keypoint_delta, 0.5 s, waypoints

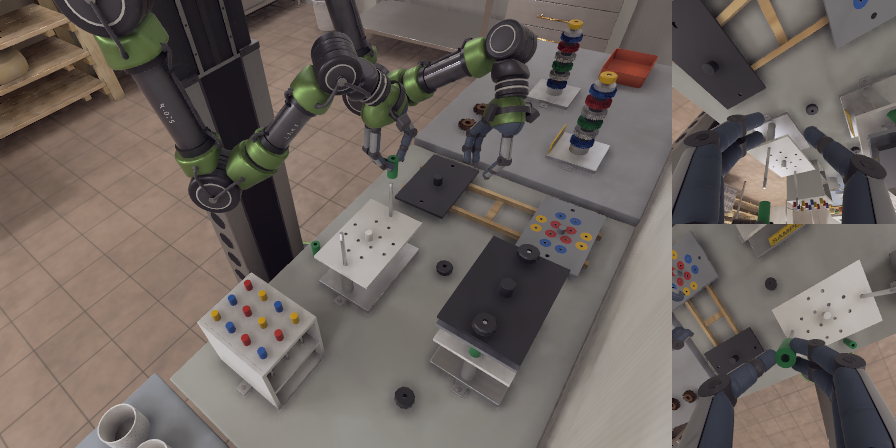R 67 530 663, 15 99 -7, -88 10 -47, 13, tips 0 -15 144, 12 14 146, -12 14 146. L 254 588 697, -29 95 -11, 29 -2 -96, 43, tips 0 31 145, 12 -30 147, -12 -30 146. Base. Camera 800, -6 73 68, 100 9 0

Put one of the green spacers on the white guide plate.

R499515505488501497510499508t500504499i500494498m500495499 L500500500501500495498500504t500500500i500500500m500500501 B500500500
